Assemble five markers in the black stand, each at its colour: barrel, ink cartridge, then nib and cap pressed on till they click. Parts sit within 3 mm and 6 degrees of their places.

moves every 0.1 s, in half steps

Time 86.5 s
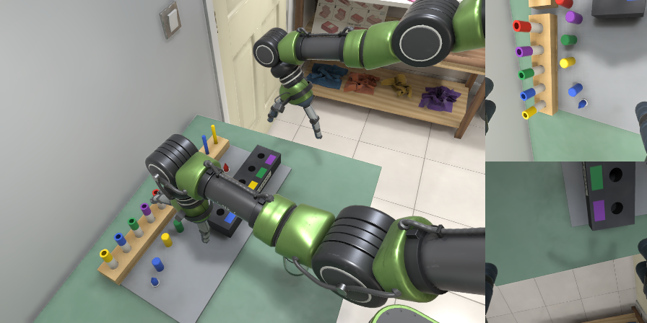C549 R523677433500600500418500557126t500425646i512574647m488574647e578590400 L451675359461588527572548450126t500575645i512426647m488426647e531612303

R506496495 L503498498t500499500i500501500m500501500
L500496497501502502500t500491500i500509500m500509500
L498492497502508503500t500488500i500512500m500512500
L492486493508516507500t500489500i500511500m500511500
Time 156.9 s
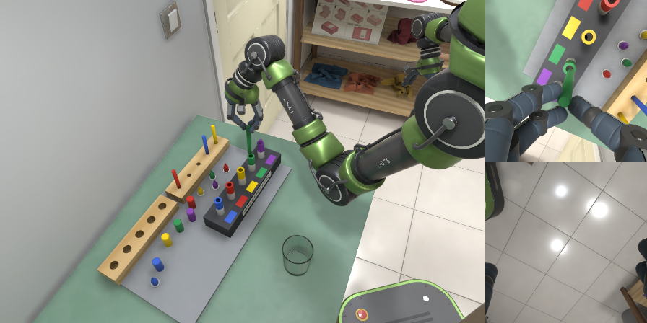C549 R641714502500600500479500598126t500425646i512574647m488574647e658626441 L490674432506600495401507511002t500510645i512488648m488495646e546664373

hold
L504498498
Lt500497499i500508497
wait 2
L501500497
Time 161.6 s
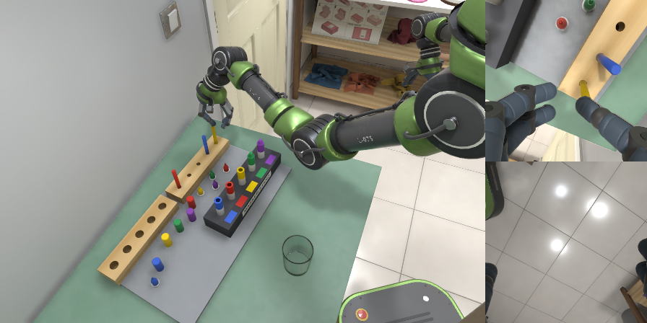C549 R640714502500600500479500598126t500425646i512574647m488574647e658626441 L464694460504600498401504511017t500518646i512483647m488483647e531648390

L467508537504500503500
L483504520
hold
L500498500
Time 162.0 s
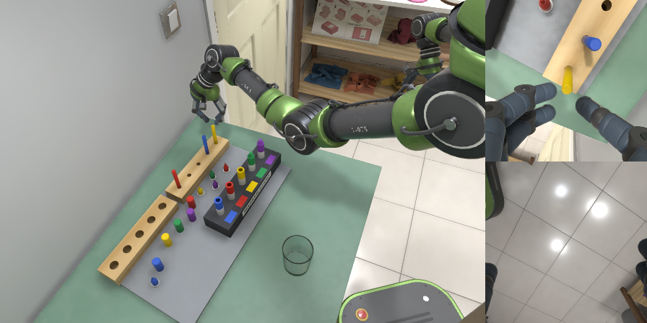C549 R640714502500600500479500598126t500425646i512574647m488574647e658626441 L459696465504600499401504511017t500518646i512483647m488483647e528642394

hold
hold
L504512498
L504528498
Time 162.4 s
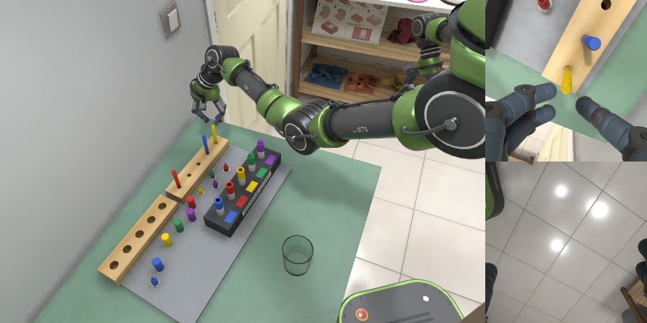C549 R640714502500600500479500598126t500425646i512574647m488574647e658626441 L459697465503600500401503511017t500518646i512483647m488483647e528642394

L504538498
L504536498t500495500i500505500m500505500
L502524499
Lt500494500i500506500m500506500
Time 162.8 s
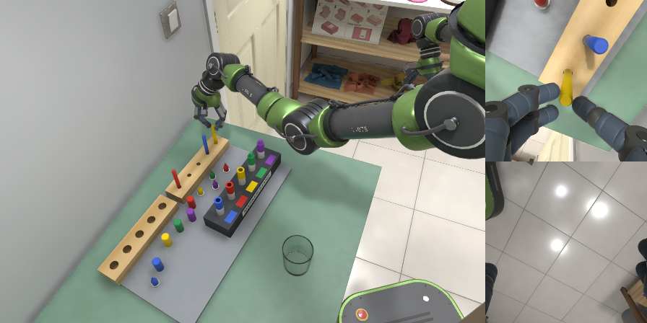C549 R640714502500600500479500598126t500425646i512574647m488574647e658626441 L459702465503600500401503511010t500514646i512486647m488487647e528642394

L502504499t500494500i500506500m500506500
L503502496t500494500i500506500m500506500
L503500496t500500499i500501500m500506500
L503496496t500497498i500504498m500501499
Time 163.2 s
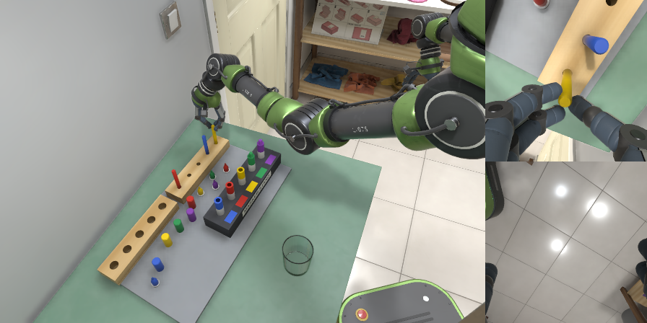C549 R640714502500600500479500598126t500425646i512574647m488574647e658626441 L459703465503600500401503511003t500511646i512488648m488493647e528642394

L504486498t500494497i500506497m500502498
L504470498
L504442496
L506418490t500496499
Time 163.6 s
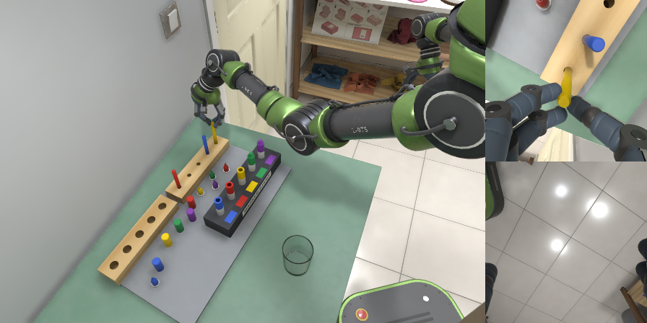C549 R640714502500600500479500598126t500425646i512574647m488574647e658626441 L459698465503600500401503511001t500509645i512487647m488494645e528643394

L516402470
L529398446497500499500
L542408419
L550420399496500497500
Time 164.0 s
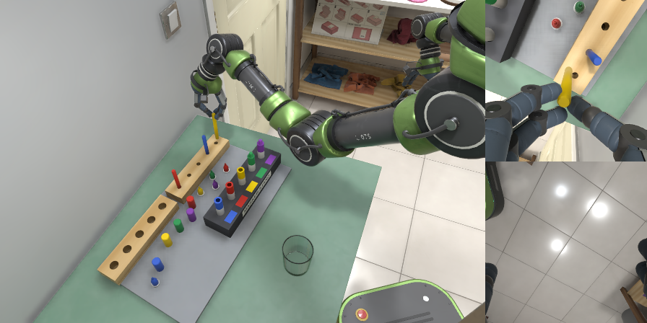C549 R640714502500600500479500598126t500425646i512574647m488574647e658626441 L463682456503600499401503511001t500510645i512487647m488495645e530647390

L558436387496500497500
L561450380496500496500
L564462377
L563472375496500496500
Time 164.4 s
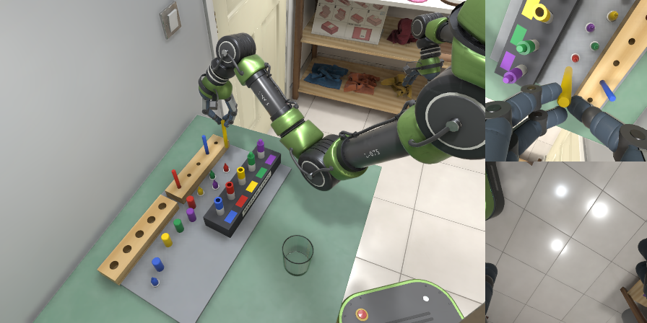C549 R640714502500600500479500598126t500425646i512574647m488574647e658626441 L473674438504600498401505511001t500510645i512487647m488495645e536657380

L559482381
L552492394496500496500
L541500417
L531504440
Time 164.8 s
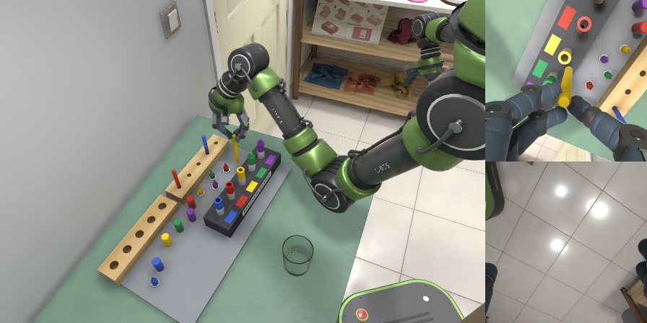C549 R641714502500600500479500598126t500425646i512574647m488574647e658626441 L480673422506600497401506511001t500510645i512487647m488495645e543664370

L519504466497500499500
hold
L505500493
hold
hold
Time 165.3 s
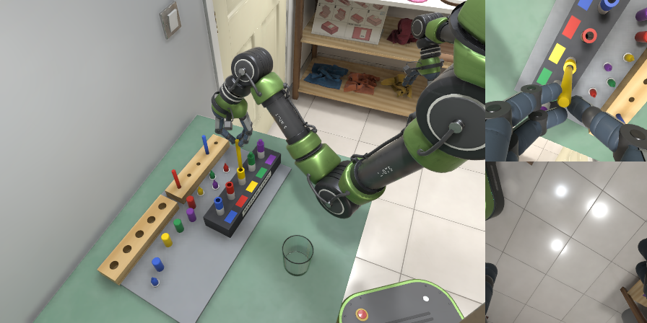C549 R640714502500600500479500598126t500425646i512574647m488574647e658626441 L482674419506600496401507511001t500510645i512487647m488495645e545666367

hold
L501500497
L501506497503500501500
L503510496
L503512496504500503500
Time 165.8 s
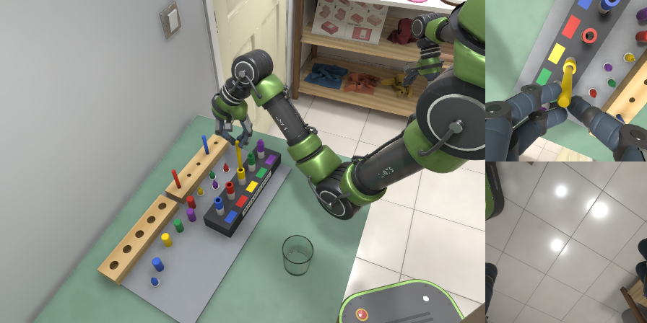C549 R640714502500600500479500598126t500425646i512574647m488574647e658626441 L482675419506600496401506511001t500510645i512487647m488495645e545666366

L503512496
L501512497
L501512497
L501512497
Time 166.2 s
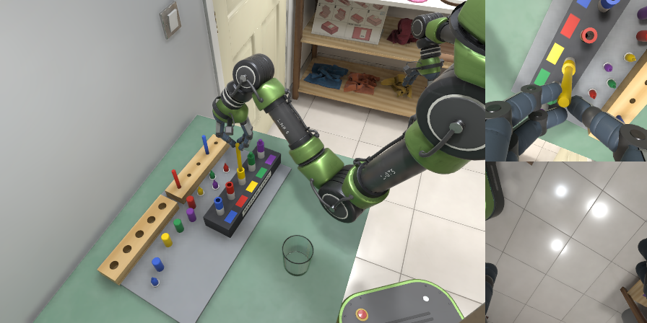C549 R641714502500600500479500598126t500425646i512574647m488574647e658626441 L482677418505600497401505511001t500510645i512487647m488495645e546667365

L501512497
L501510497
hold
L504502498
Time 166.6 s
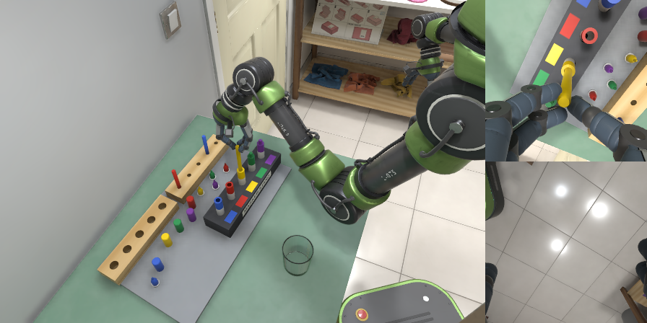C549 R640714502500600500479500598126t500425646i512574647m488574647e658626441 L482679418505600497401505511001t500510645i512487647m488495645e547667364

hold
hold
hold
L502518499
L502542499
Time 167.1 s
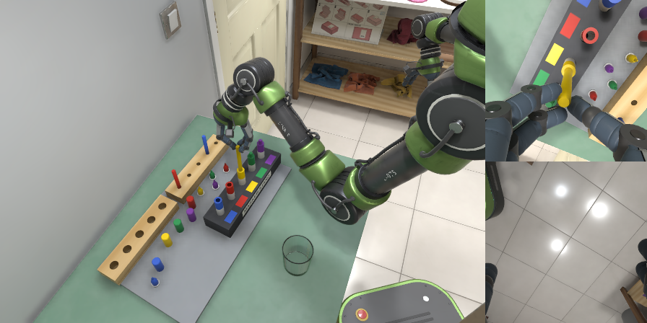C549 R641714502500600500479500598126t500425646i512574647m488574647e658626441 L482680418505600497401505511001t500510645i512487647m488495645e547667364

L501566497t500497499i500508497
L501580497
L501584497
L502578499t500497499i500506498
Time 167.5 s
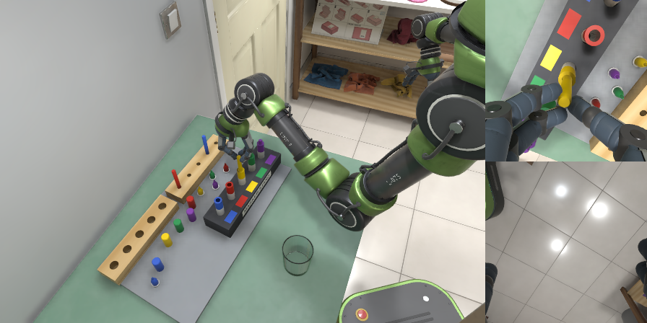C549 R641714502500600500479500598126t500425646i512574647m488574647e658626441 L482691418505600497401506511001t500510646i512488647m488495645e551669360

L504560498t500499499i500502499
L504542498t500501500i500499500m500499500
L504524498t500502500i500498500m500497500
Lt500503500i500497500m500496500
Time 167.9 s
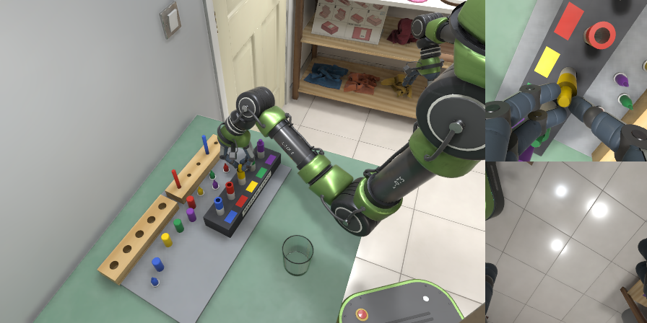C549 R641714502500600500479500598126t500425646i512574647m488574647e658626441 L482700418505600497401506511004t500511646i512486648m488494645e553670358

Lt500504500i500496500m500495500
Lt500507500i500495499m500491501
L501498497i500497499m500492501
Li500499499
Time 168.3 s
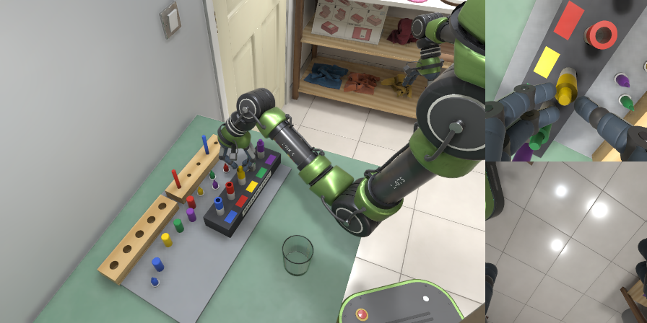C549 R641714502500600500479500598126t500425646i512574647m488574647e658626441 L482701418505600497401505511016t500517646i512482647m488486646e553670358

Lm500497501
hold
L499498498
Lm500499500
hold
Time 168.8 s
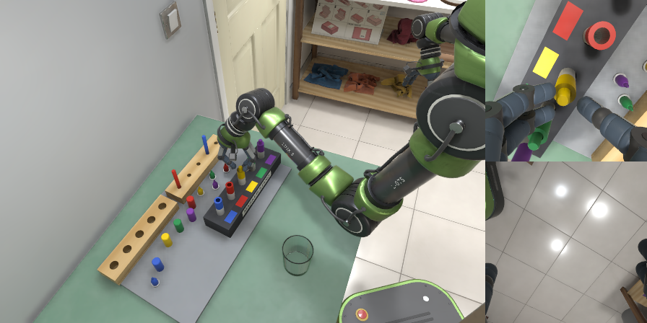C549 R641714502500600500479500598126t500425646i512574647m488574647e658626441 L482701418505600497401505511019t500519646i512482646m488482647e553670358

hold
hold
L502486499
L499474498
L477462498
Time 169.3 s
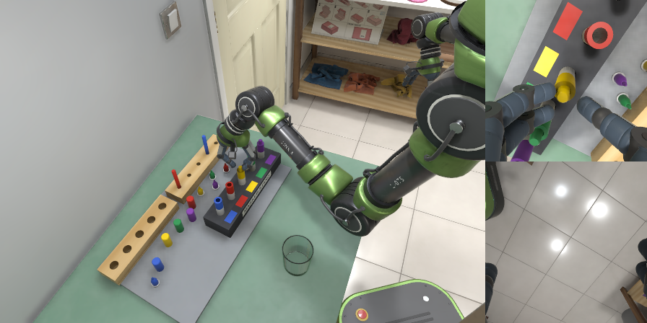C549 R641714502500600500479500598126t500425646i512574647m488574647e658626441 L481698418505600497401505511019t500519646i512482646m488482647e553670358

L450458498503500501500t500499500
L417462499i500501500m500501500
L390472499
L374482498501500502500
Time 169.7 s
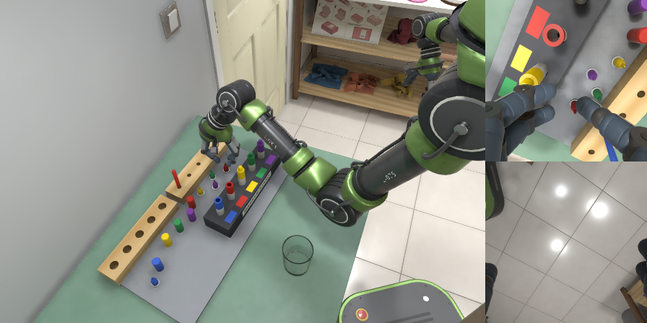C549 R641714502500600500479500598126t500425646i512574647m488574647e658626441 L468693419505600498401505511018t500518646i512483646m488483647e545667363

L368492499502500504500
L368498499
L369504498
L380506497502500504500
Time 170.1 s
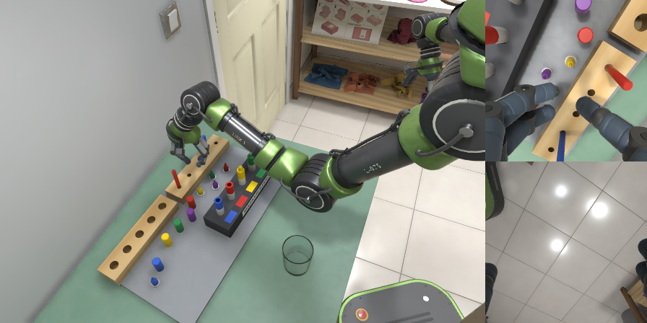C549 R640714502500600500479500598126t500425646i512574647m488574647e658626441 L446693419505600499401505511018t500518646i512483646m488483647e531660368

L394510499
L419510498
L444508499
L470504497
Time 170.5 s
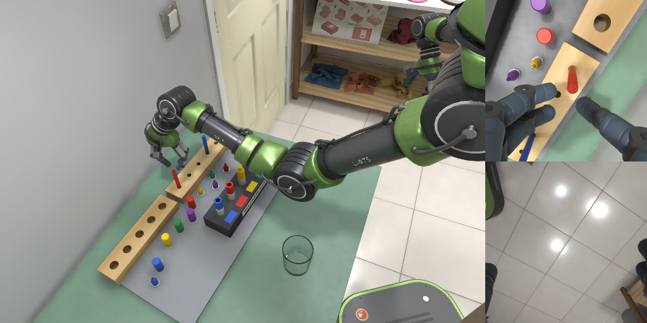C549 R640714502500600500479500598126t500425646i512574647m488574647e658626441 L433695419504600499401504511018t500518646i512483646m488483647e521653371

hold
hold
hold
hold
L502514499
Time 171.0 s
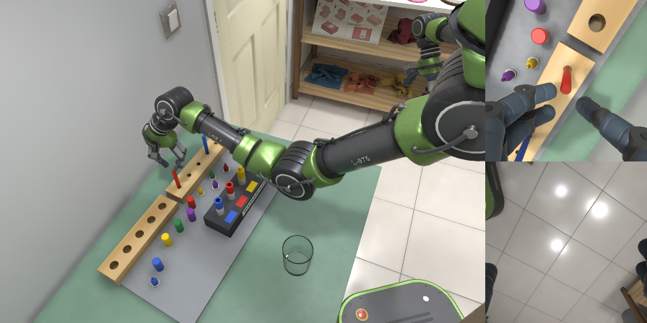C549 R640714502500600500479500598126t500425646i512574647m488574647e658626441 L432696419503600499401503511018t500518646i512483646m488483647e520652371

L503528501
L504538500
L504536498t500495500i500504500m500504500
L504524498503500501500m500505500
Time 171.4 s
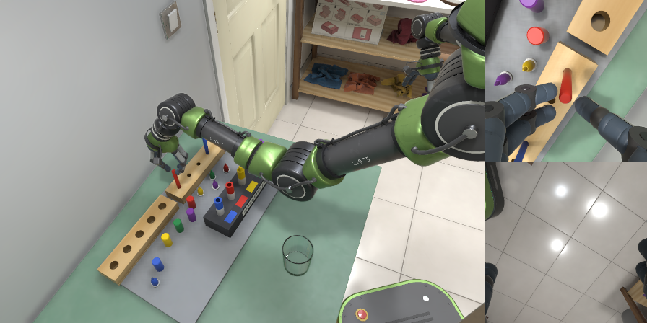C549 R640714502500600500479500598126t500425646i512574647m488574647e658626441 L432701419503600499401503511014t500516646i512484646m488485647e520652371

L502512499t500494500i500505500m500505500
L504506498t500494500i500505500m500505500
Lt500494500i500505500m500505500
Lt500499500i500500499m500505500
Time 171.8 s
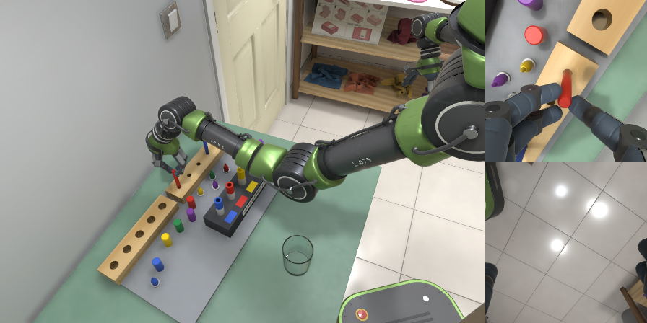C549 R640714502500600500479500598126t500425646i512574647m488574647e658626441 L432703419503600500401503511004t500510646i512487647m488490647e521653370

L502494499i500500499m500505500
L502484499t500497499i500502499m500501500
L502466499t500494498i500505499m500502499
L505436497t500493498i500506499
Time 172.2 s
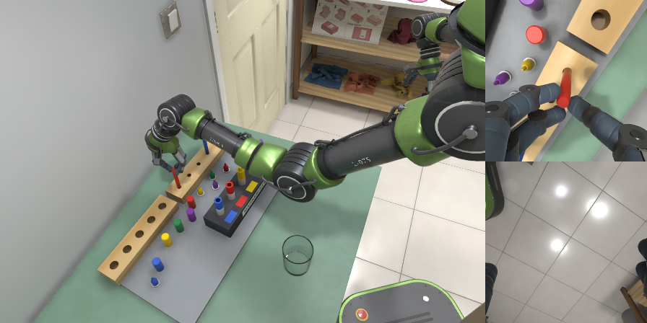C549 R640714502500600500479500598126t500425646i512574647m488574647e658626441 L432700419503600500401503511002t500509646i512486647m488494646e521653370

L513408494
L538392486497500499500t500496498i500507498
L565390479496500497500i500507498
L595404471i500506498
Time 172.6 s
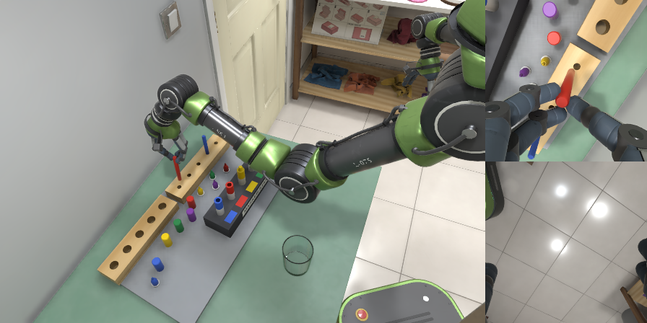C549 R640714502500600500479500598126t500425646i512574647m488574647e658626441 L438684417503600499401503511001t500508645i512486647m488494646e522654370

L616418463496500496500
L629438458
L634454456496500496500
L633472457496500496500
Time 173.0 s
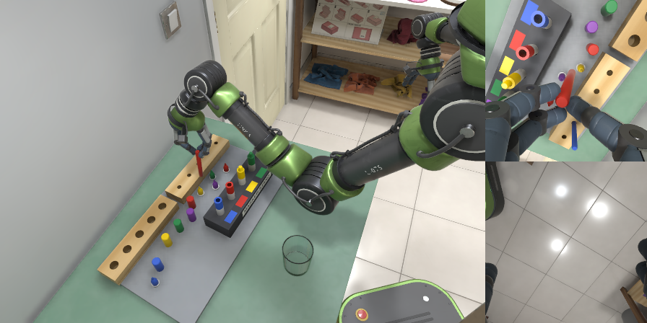C549 R641714502500600500479500598126t500425646i512574647m488574647e658626441 L458674411504600498401504511001t500508645i512486647m488494646e532661367

L621484460496500496500
L598496467
L571502476
L544504485
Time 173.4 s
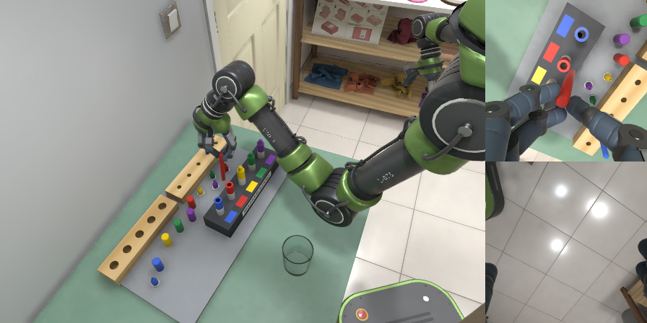C549 R641714502500600500479500598126t500425646i512574647m488574647e658626441 L472673406505600496401506511001t500508645i512486647m488494646e541666362

hold
hold
L504498498499500498500t500497499i500507497
hold
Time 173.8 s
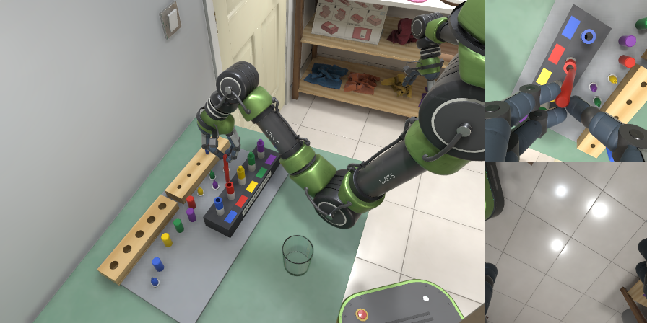C549 R640714502500600500479500598126t500425646i512574647m488574647e658626441 L474674405506600496401507511001t500509645i512487647m488494646e543667361

hold
L501500497499500498500
L498506496498500496500
L498510496498500492500
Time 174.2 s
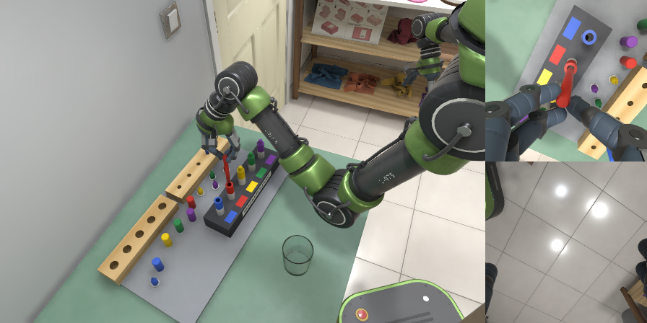C549 R641714502500600500479500598126t500425646i512574647m488574647e658626441 L474674405508600495401508511001t500509645i512487647m488494646e542667362

L498512496497500490500
L499512498
L501512497
L501512497
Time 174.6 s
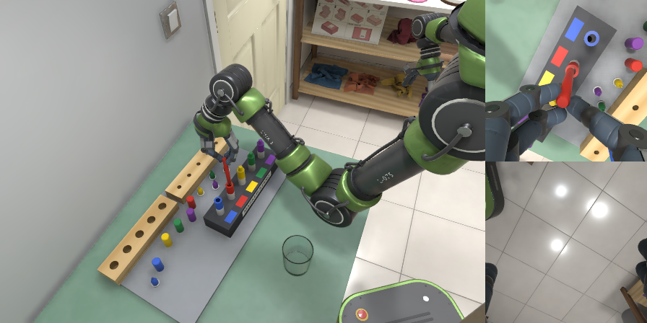C549 R640714502500600500479500598126t500425646i512574647m488574647e658626441 L473677405512599494401512510001t500509645i512487647m488494646e541666362

L504512498
L502512499
L502512499
L502498499
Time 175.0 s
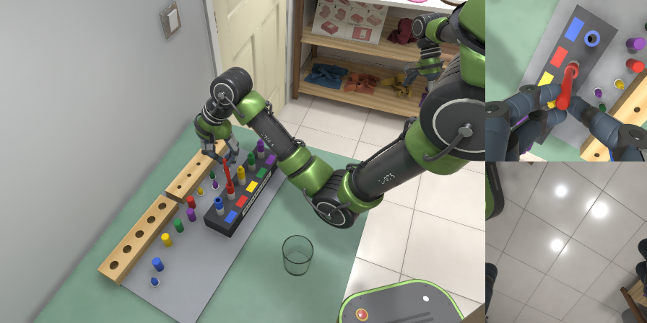C549 R641714502500600500479500598126t500425646i512574647m488574647e658626441 L473679405512599494401512510001t500509645i512487647m488494646e542667361

hold
hold
hold
hold
hold
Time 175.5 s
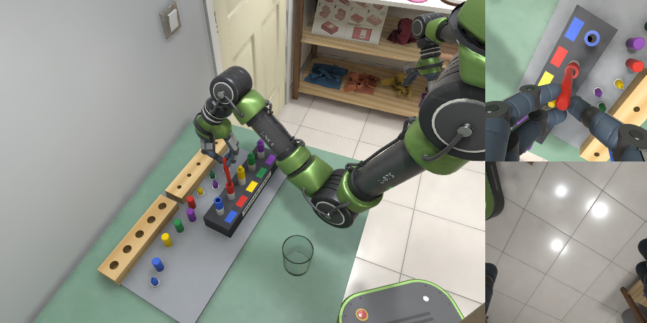C549 R640714502500600500479500598126t500425646i512574647m488574647e658626441 L473678405512599494401512510001t500509646i512487647m488494646e542666362

L503494496
L503490496
L501486497
L502486499
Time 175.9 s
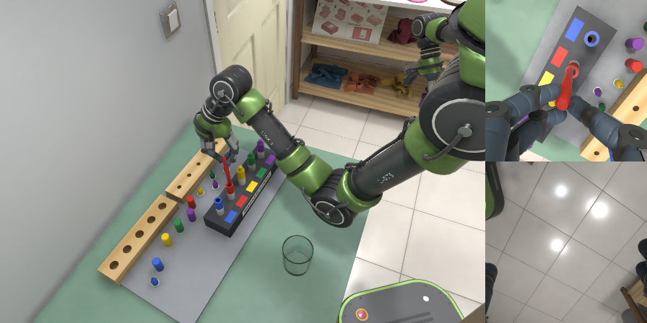C549 R640714502500600500479500598126t500425646i512574647m488574647e658626441 L473676405512599494401512510001t500509646i512487647m488494646e541666362

hold
L504494498
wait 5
L504498498
hold
hold
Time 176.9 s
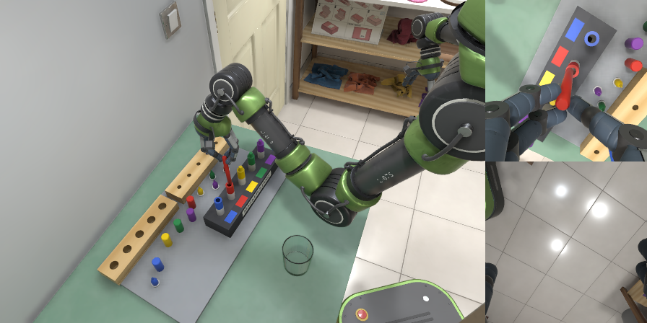C549 R640714502500600500479500598126t500425646i512574647m488574647e658626441 L474676405512599494401512510001t500509646i512487647m488494646e541666362

L504500498501500502500
L504502496505500506500
L504506496506500508500
L504510496
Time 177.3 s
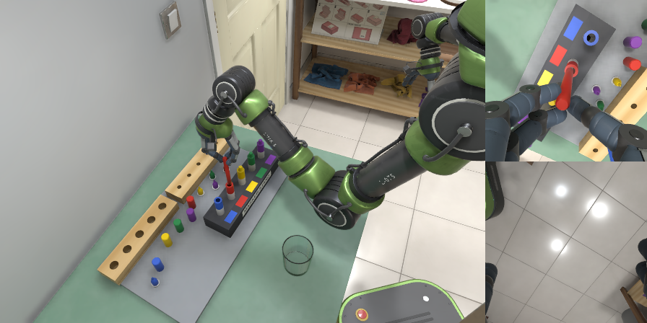C549 R640714502500600500479500598126t500425646i512574647m488574647e658626441 L474677405509600496401509511001t500509646i512487647m488494646e543667361

L504510498
L504512498
L502512499
L502512499
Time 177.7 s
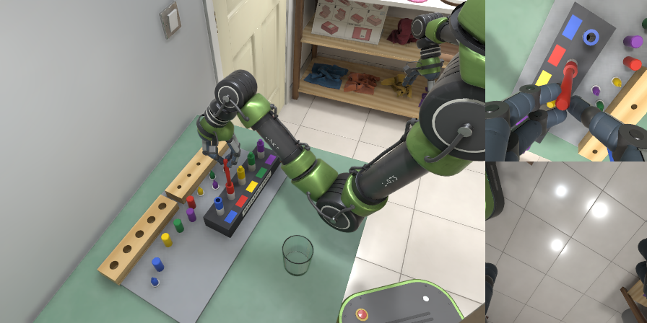C549 R640714502500600500479500598126t500425646i512574647m488574647e658626441 L474679405508600497401508511001t500509646i512487647m488494646e544668360

L502510499
hold
hold
hold
hold
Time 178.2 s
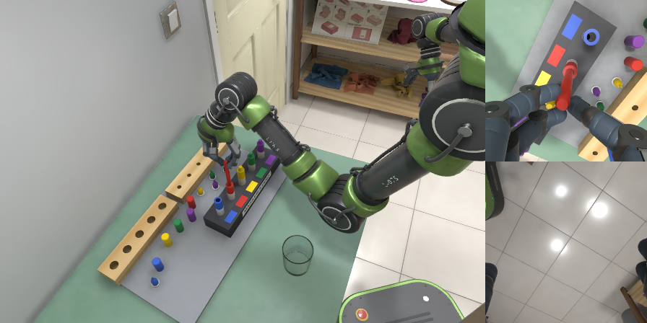C549 R640714502500600500479500598126t500425646i512574647m488574647e658626441 L474680405508600497401508511001t500509646i512487647m488494646e545668359

L503518496
L503540496
L503564496
L502576499
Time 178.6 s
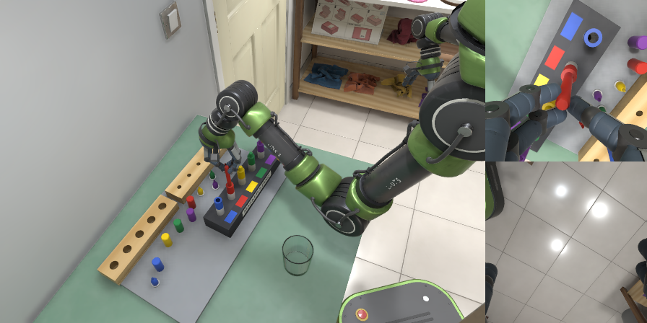C549 R640714502500600500479500598126t500425646i512574647m488574647e658626441 L474687405508600497401509511001t500509646i512487647m488494646e547669358

L502578499
L504574498t500497499i500505498
L502558499t500499500i500502500
L501540497t500501500i500499500m500499500
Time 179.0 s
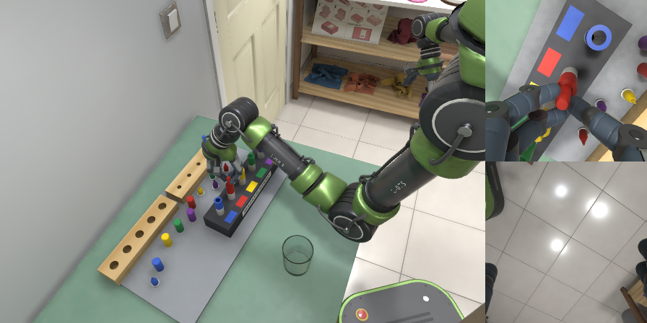C549 R640714502500600500479500598126t500425646i512574647m488574647e658626441 L474698405508600496401509511002t500509646i512486647m488494646e551670355

L501522497t500502500i500498500m500497500
Lt500504499i500497499m500496500
Lt500504499i500496499m500495500
Lt500508500i500494500m500491501
